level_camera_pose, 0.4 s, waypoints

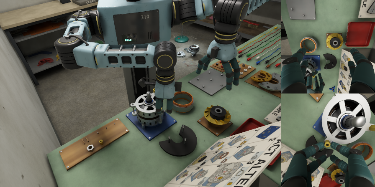R 49 488 476, 0 100 0, 22 0 98, 14, tips 19 -17 129, 19 14 129, -19 12 128, -19 -12 128. L 233 391 525, 0 100 0, 59 0 -81, 110, tips 19 63 131, 19 -63 131, -19 -63 131, -19 63 132. Base. Camera 611, -6 65 76, 100 9 0
R512622369500600500522500598014t500500500i500500500m500500500r500500500 L558598381500600500559500419110t500500500i500500500m500500500r500500500 B500500500

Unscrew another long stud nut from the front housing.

R509622366500600500596500529007t500498502i500503503m500506503r500494503 L558598381500600500558500419111t500501500i500499500m500499500r500501500
